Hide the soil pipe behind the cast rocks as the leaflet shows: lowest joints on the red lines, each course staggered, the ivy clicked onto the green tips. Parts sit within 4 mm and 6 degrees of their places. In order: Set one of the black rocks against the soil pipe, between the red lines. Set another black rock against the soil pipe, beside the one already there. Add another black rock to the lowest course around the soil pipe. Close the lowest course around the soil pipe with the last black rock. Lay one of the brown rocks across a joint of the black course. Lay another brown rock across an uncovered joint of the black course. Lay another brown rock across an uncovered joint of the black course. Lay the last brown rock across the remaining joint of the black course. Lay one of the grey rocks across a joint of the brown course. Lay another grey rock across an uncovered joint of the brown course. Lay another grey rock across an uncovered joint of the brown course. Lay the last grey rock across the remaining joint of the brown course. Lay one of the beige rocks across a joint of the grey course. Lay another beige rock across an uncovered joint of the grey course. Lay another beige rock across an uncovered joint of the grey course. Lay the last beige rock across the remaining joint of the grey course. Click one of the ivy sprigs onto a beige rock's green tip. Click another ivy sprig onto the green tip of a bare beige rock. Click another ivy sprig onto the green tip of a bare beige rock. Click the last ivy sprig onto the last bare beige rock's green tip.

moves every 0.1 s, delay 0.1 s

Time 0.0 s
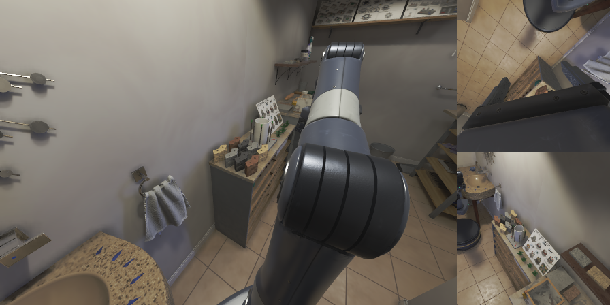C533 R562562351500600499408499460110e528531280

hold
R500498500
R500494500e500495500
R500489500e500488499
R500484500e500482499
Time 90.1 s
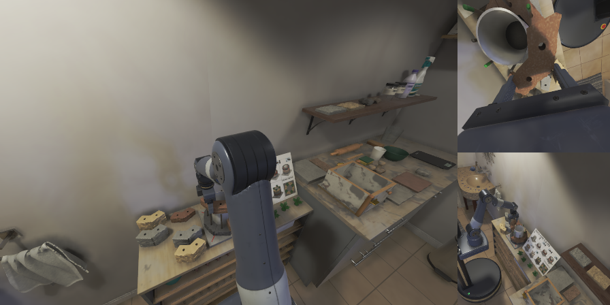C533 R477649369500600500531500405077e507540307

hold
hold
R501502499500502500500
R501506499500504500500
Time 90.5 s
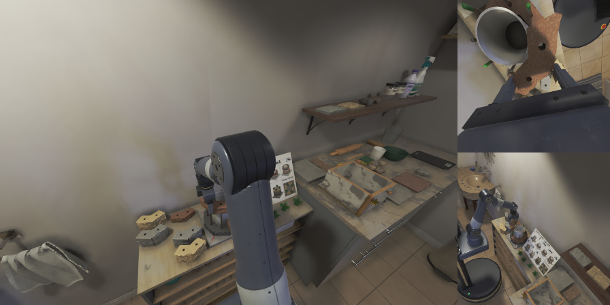C533 R476650369500600500531500405077e507540307

R501510499
R501513499
R501515499
R500516499
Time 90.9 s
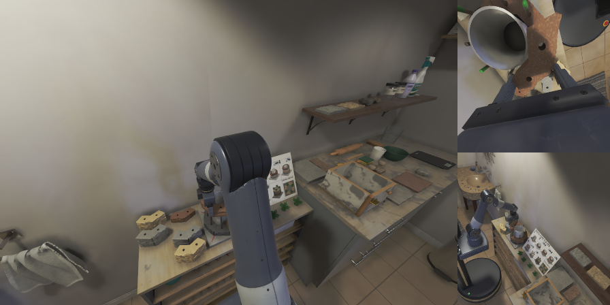C533 R477655369500600500528500404077e506541309

R500517499
R500518498500501498500
R500517498501502493500
R500515498503502487500
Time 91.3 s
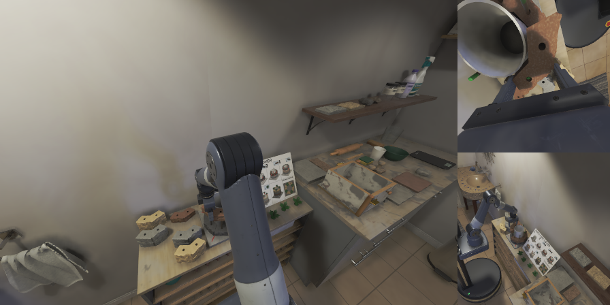C533 R477664369503600501527500404077e503544314

R499515498504502484500
R499515497504502484500
R499515497503502484500
R499514497503502486500
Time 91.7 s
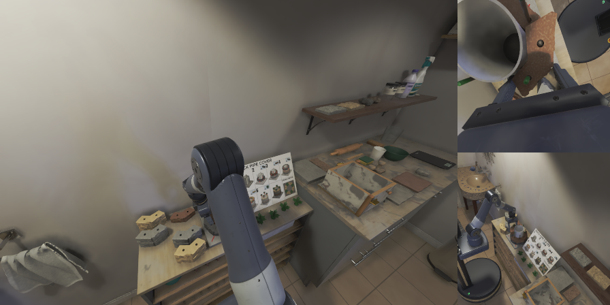C533 R477671369526596507524500403077e494549317

R498512498502501494500
R498512497500500502500
R498518497
R498524497
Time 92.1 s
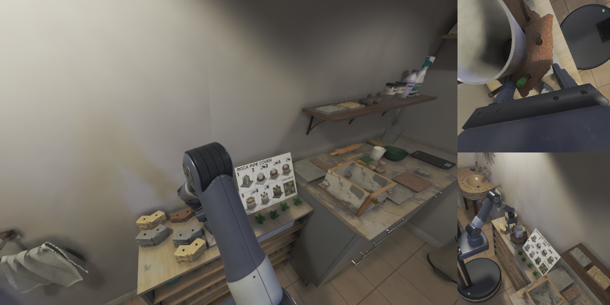C533 R477677369533594509523501403076e489554321

R498523497498500501500
R498519497
R498512497
R498507497
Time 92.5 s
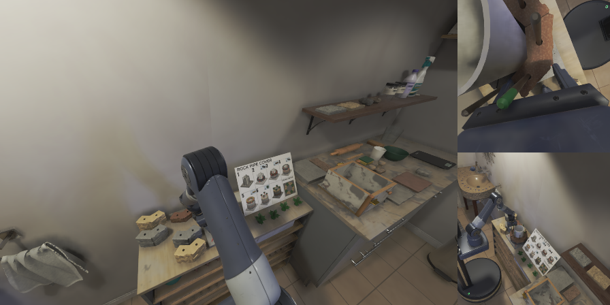C533 R477687369533594508523500403076e485560326

R498503497
hold
hold
R499501498500500502514
R500500500500500502512
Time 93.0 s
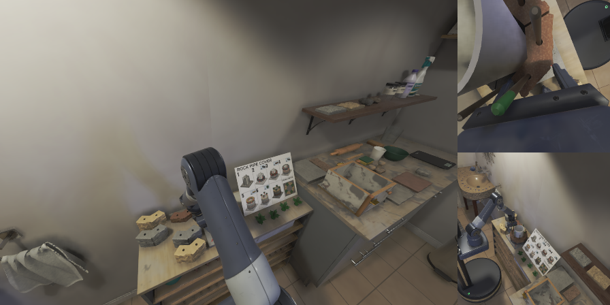C533 R477688369533594507523500403076e485561327

hold
hold
hold
hold
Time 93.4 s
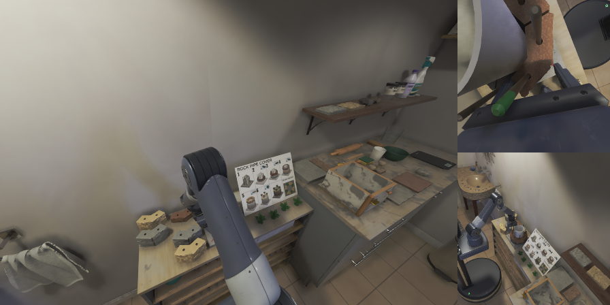C533 R477688369532594507523500403086e485561327

hold
R502490500
R502479499
R501463499
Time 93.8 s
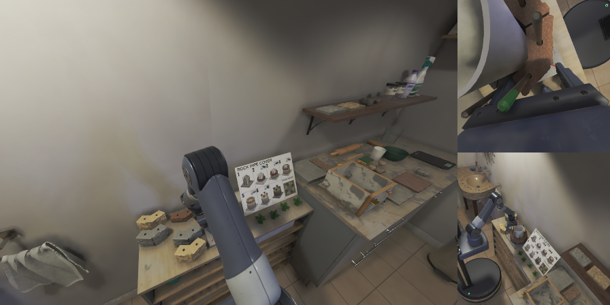C533 R477685369531595508523500403088e486560326

R501451499
R501444499
R501445499
R501458500
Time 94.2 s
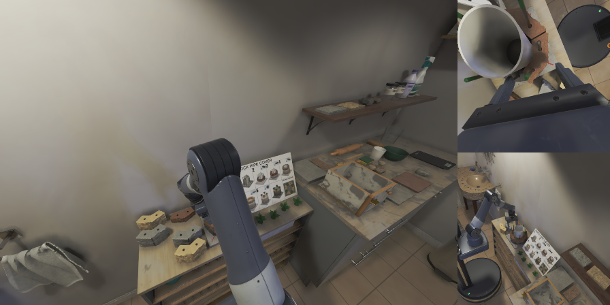C533 R477664369531595508523500403088e493549317

R500471501
R495486502499497501500
R486496505499492502500
R471501512498484505500
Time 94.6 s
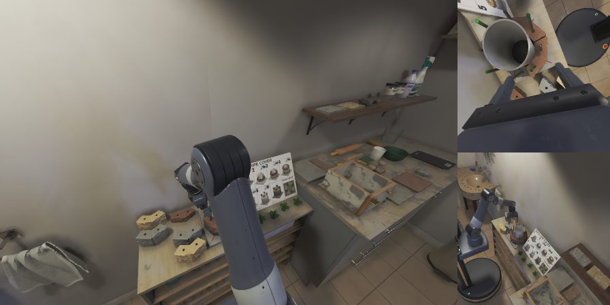C533 R475653370530595508526500404088e497544311

R457506517497477508500
R448514520496473509500
R444523521495472509500
R447532520494473508500
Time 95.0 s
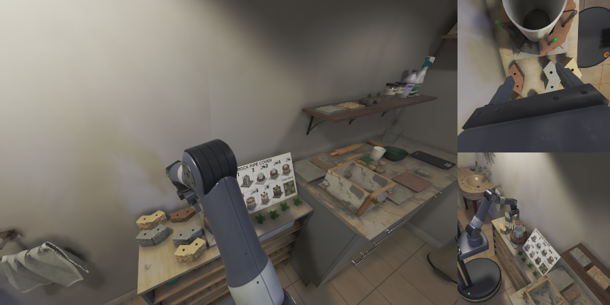C533 R455658377516598511558499418088e491549315

R451539518494475507500
R456545516494477507500
R462548513494479506500
R473547510495484504500
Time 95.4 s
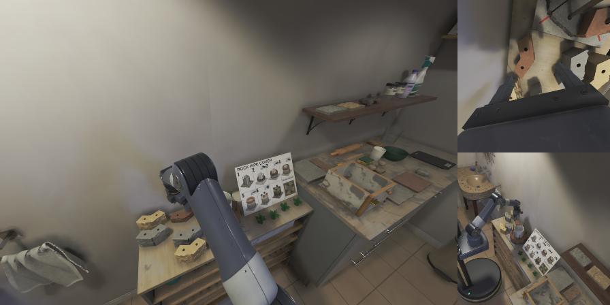C533 R435675385503600504584499445088e479566327

R485541506497491502500
R494531502499496502500
R499519500
R501508499
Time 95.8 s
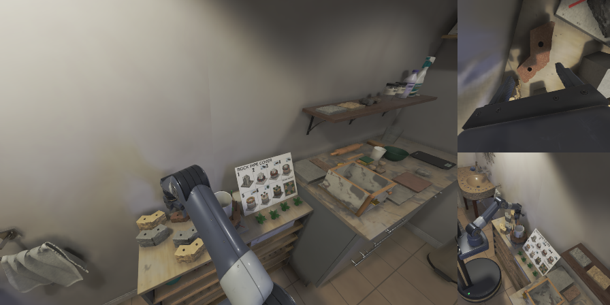C533 R428692387500600500590500456088e473581334

R501503500
hold
hold
hold
R500504499
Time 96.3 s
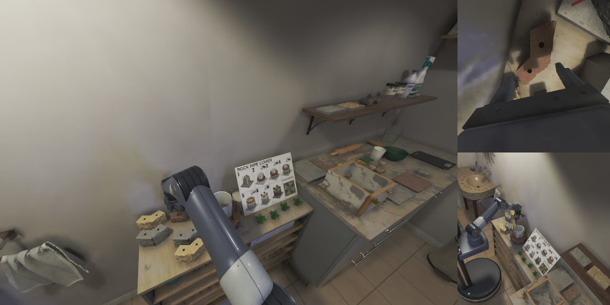C533 R428693387500600500590500456088e472583335

R500508500
R500512500
R500513500
R501512499
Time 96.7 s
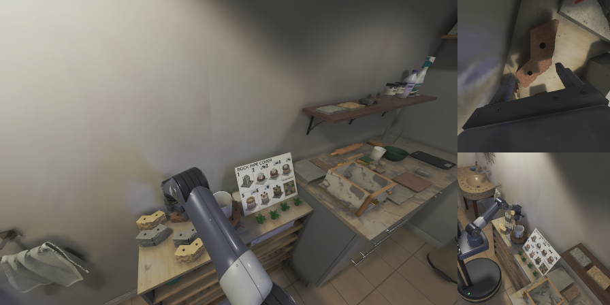C533 R428697387500600500590500456088e471585336

R501509499
R501504500
hold
hold
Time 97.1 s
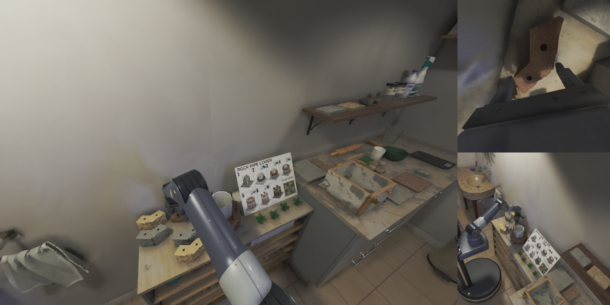C533 R428701387500600500590500456088e471588337

hold
R501499499500500500473
hold
hold
hold
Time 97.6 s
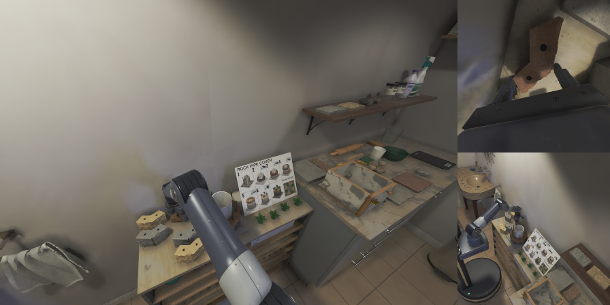C533 R428701387500600500590500456079e471588337

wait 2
R501494500
R501485500
R501469500
R501451500501501500500
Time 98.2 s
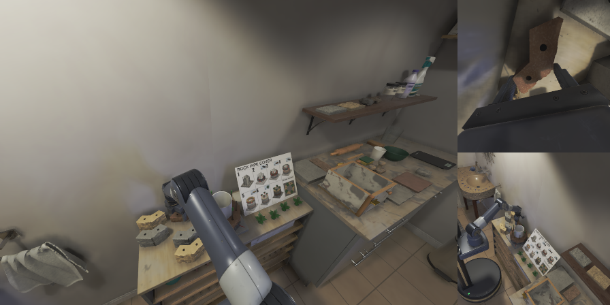C533 R428699387500600499590500456078e471586336

R506440500501508500500
R513437502500518500500
R521436504500530500500
R529439506500541500500
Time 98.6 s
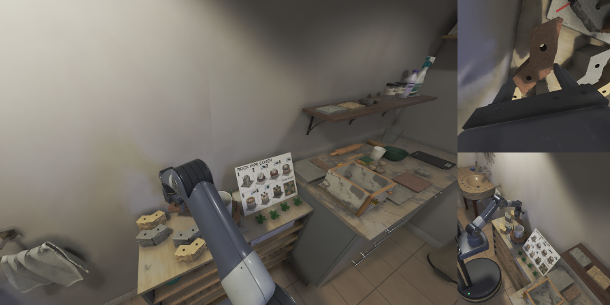C533 R430675387499600500583501444078e477572331

R534443507499547500500
R538447508499551500500
R540458509500554500500
R541474509500555500500
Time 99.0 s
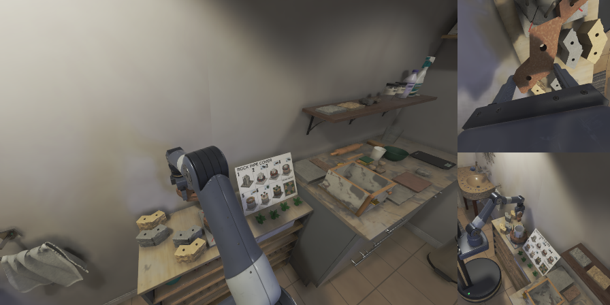C533 R443651390499600500529500404078e488559326

R541488509500555500500
R540495509500554500500
R538497508499553500500
R536499507499552500500
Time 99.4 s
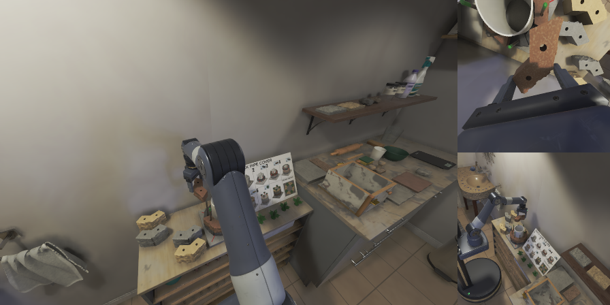C533 R461644395499600501448500414078e497553324

R530503506500543500500
R520507503500529500500
R511508501499516500500
R504504500499506499500
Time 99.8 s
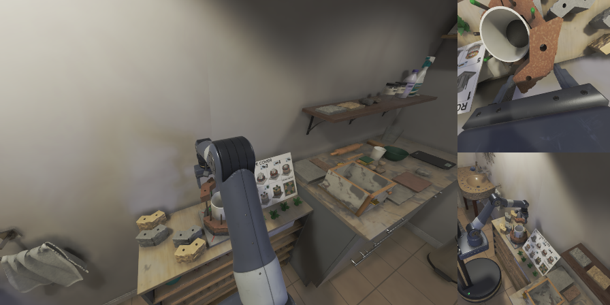C533 R473646398500600500407500462078e503552325

R501500499500501500500
R500499499
hold
hold
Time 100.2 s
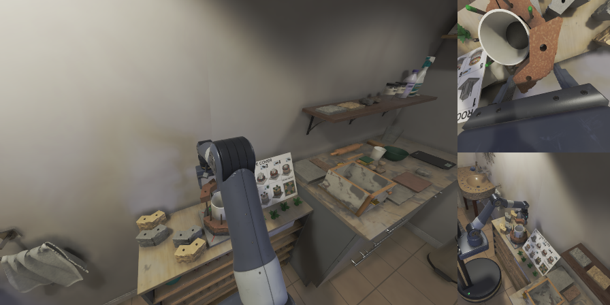C533 R474648398500600500405500467078e503553326

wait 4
R501498498
hold
hold
R500498499
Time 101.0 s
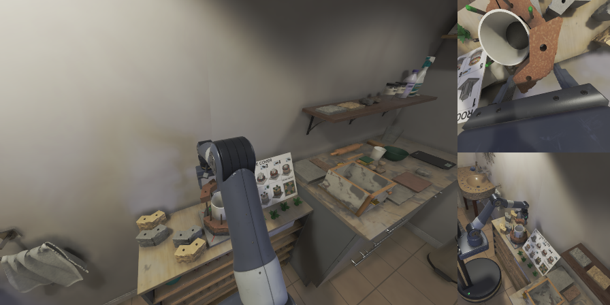C533 R474648398500600500406500467078e503553326

hold
R500499499
R500502499
R499505500
R499509499
R500512499
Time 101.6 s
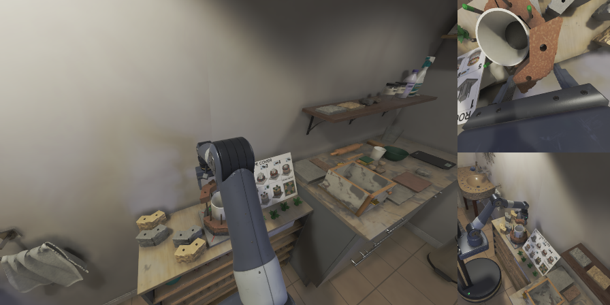C533 R473650398500600500406500467078e502553327

R501514499
R500515499
R500515499
R500517500
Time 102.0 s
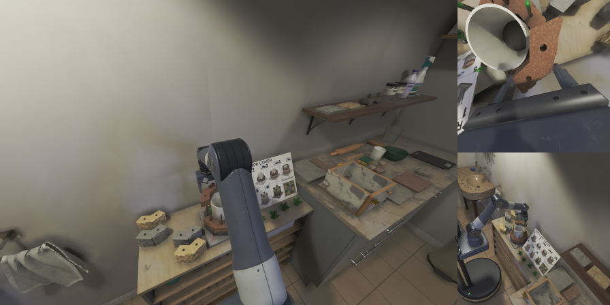C533 R473656398500600500405500467078e501556329

R500523499
R499527499
R499526500
R500524500
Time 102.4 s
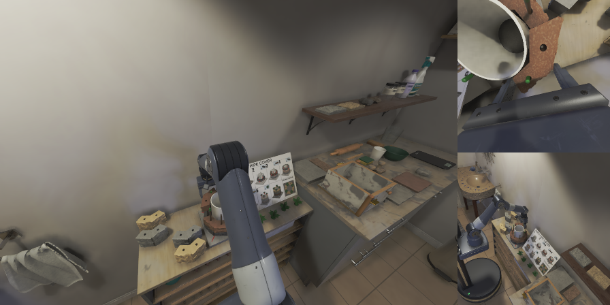C533 R473667398500600500406500467078e500560333

R500519500
R499514499
R499508499
R499504500
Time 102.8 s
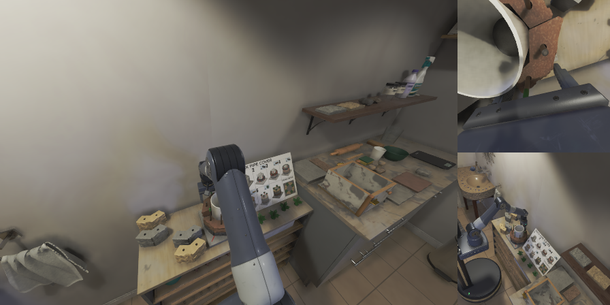C533 R473676398500600500406500467078e498564336

hold
hold
hold
R500499499500501500514
R500500499500501500510
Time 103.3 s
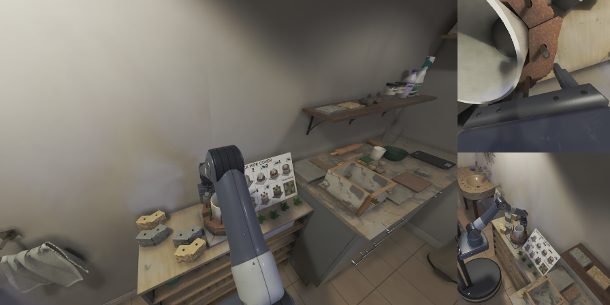C533 R473678398500600500406500467078e498565337

hold
R502499499
hold
hold
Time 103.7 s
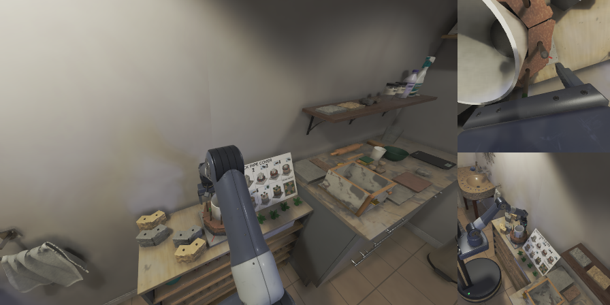C533 R473678398500600500405500468088e498565337

hold
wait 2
R500490499
R500479499
R501463499
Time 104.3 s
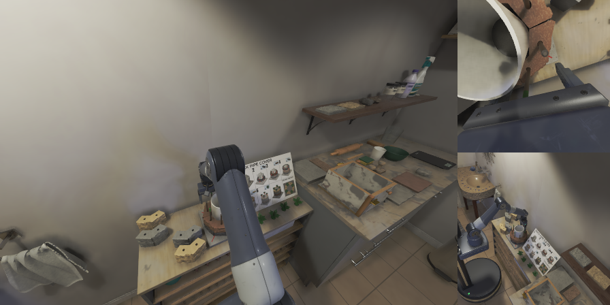C533 R473675398500600500405500468088e498564337

R501450499
R501445499
R500448499
R499462496500505500500
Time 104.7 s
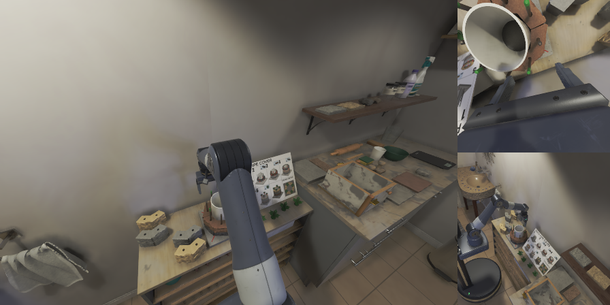C533 R473654398500600500405500468088e501556329

R497476492500513500500
R494490483500527501500
R490497474500539501500
R486499468500548500500
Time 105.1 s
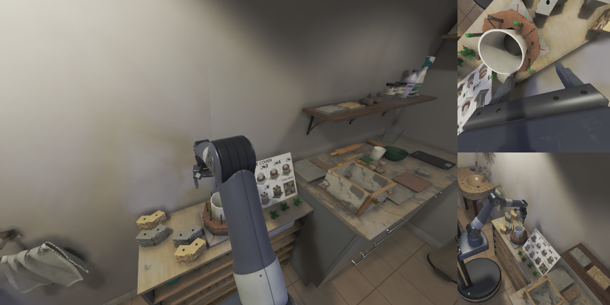C533 R471645393500600500400500498088e502551323

R485501465499551500500
R484506463499554501500
R484512463500554501500
R484524463500555501500
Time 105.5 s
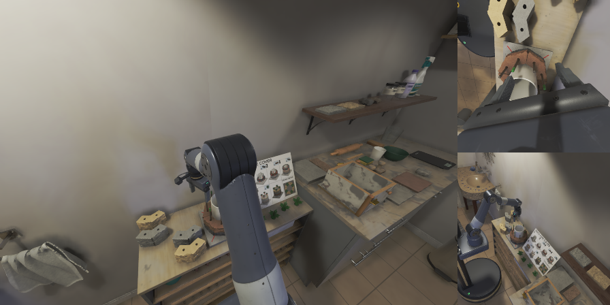C533 R464647378500600500427500568088e500546315

R485537464500554501500
R486548466500551501500
R487552471500545501500
R491549479499534501500
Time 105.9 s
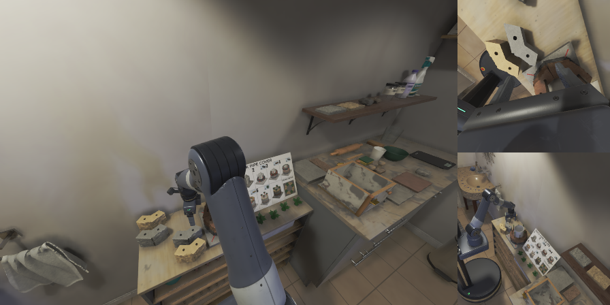C533 R457665363500600501497499600088e495546313

R495543486499523501500
R498531493500512500500
R500518498
R501508500
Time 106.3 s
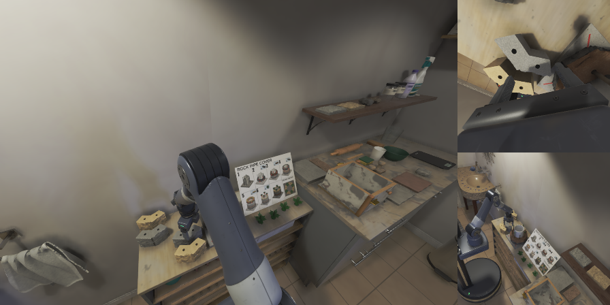C533 R455682358501600500526500597088e487554318

R501502500500500501500
hold
hold
R501503500
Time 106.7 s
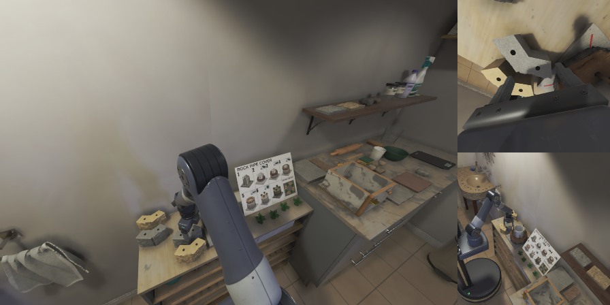C533 R455683358500600500526500597088e486555320

R501509501
R500515501
R500518500
R501515499
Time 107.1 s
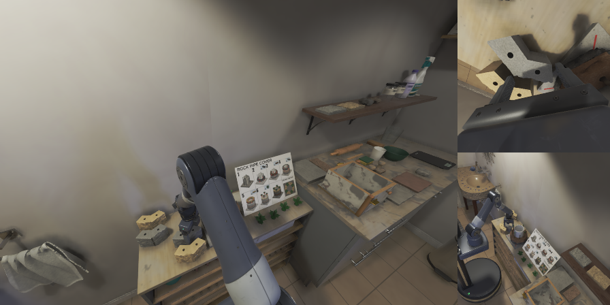C533 R455688358500600500526500597088e485557322

R501510499
R501505500
R501501500
hold
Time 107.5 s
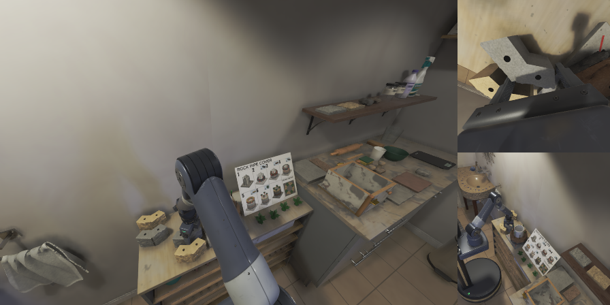C533 R455692358500600500526500597088e483561324

hold
R501499499500500500472
hold
hold
hold
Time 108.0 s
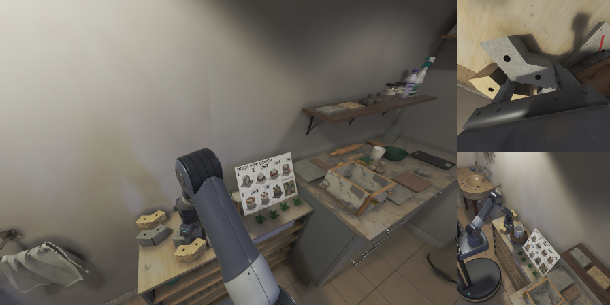C533 R455692358500600500526500597078e483560324

hold
hold
R501494500
R501486500
R500470500
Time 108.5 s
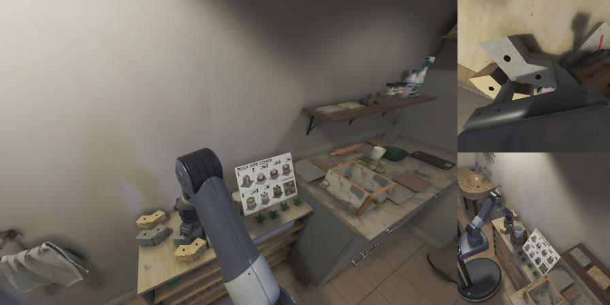C533 R455691358500600500526500597077e483560324

R501453499
R501441499
R502439500
R507440505500494500500
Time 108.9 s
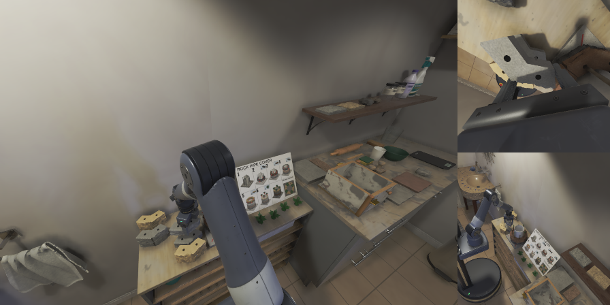C533 R455670358500600500526500597078e490550315

R516443512500485500500
R528456522500475500500
R540472532500465500500
R548486538500460500500
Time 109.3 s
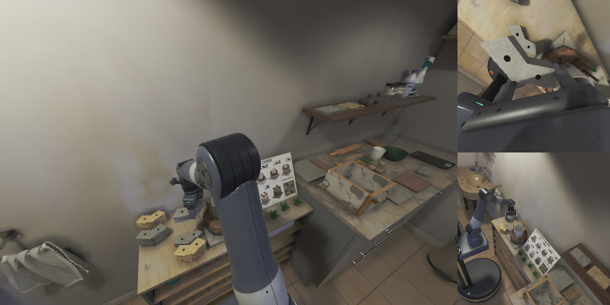C533 R464649365500600500496500600078e500541307

R551494540501458500500
R553497541501457500500
R553498542500457500500
R550499540500458499500
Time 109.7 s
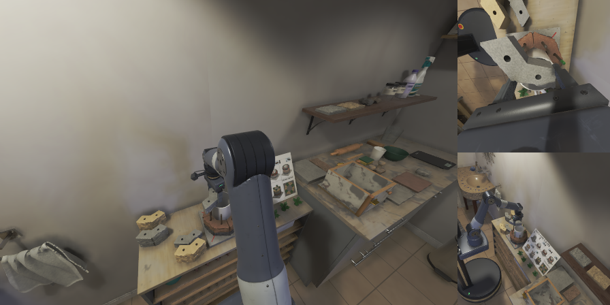C533 R486647383500600500437500578078e509543313

R546499537501460499500
R537500529501466500500
R526504519500477500500
R514506510500487499500
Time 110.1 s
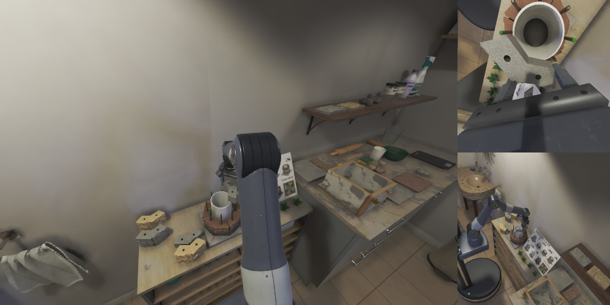C533 R504647397499600500406499533078e515547322

R505504503
R501501500500499500500
hold
R500499499
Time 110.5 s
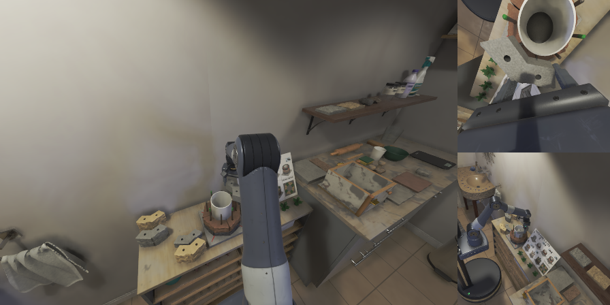C533 R506650399500600500403500526078e517549325

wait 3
R501501499
R501505499
R501510499
R501514498
